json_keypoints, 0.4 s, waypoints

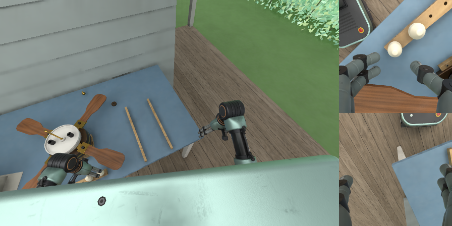R 357 -270 246, 0 0 -100, 0 100 0, 126, tips 0 -75 146, 12 74 147, -12 74 147. L 251 396 138, -1 1 -100, 41 91 0, 45, tips 0 31 146, 12 -31 147, -12 -30 147. Base. Camera 117 -6 916, 50 -5 -86, -10 -99 0
{"right": {"points": [357.5, -270.0, 366.1, 357.3, -343.0, 246.1, 357.3, -196.9, 246.1], "thumb": [0.0, -74.9, 145.6], "index": [11.5, 73.7, 146.7], "middle": [-11.5, 73.7, 146.7]}, "left": {"points": [251.6, 395.2, 257.8, 263.8, 425.8, 137.9, 237.5, 366.6, 137.7], "thumb": [0.0, 31.2, 145.5], "index": [11.5, -30.9, 146.6], "middle": [-11.5, -30.5, 146.5]}, "base": [0.0, 0.0, 0.000]}

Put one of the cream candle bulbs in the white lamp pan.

{"right": {"points": [357.9, -269.7, 366.0, 357.7, -342.8, 246.0, 357.7, -196.7, 245.9], "index": [11.5, 73.6, 146.8], "middle": [-11.5, 73.6, 146.8]}, "left": {"points": [251.5, 394.4, 249.4, 265.1, 424.7, 129.5, 237.4, 364.9, 129.3], "thumb": [0.0, 32.3, 145.5], "index": [11.5, -30.9, 146.2], "middle": [-11.5, -31.5, 146.5]}, "base": [0.1, 0.0, 0.000]}
